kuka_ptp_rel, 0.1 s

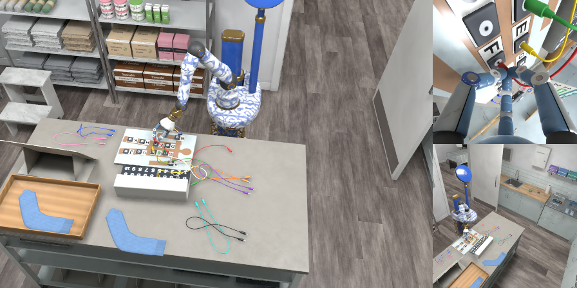R joints 66 30 22 131 18 -27 -23, 415 -381 59, 49 -53 -69, 46 -52 72, 3, tips 0 -5 144, 9 8 147, -8 9 147. Torso joints 531. Base. Camera 1872 105 1796, -64 -6 -76, -11 99 1

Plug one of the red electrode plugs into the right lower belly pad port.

GRIP(0.0)
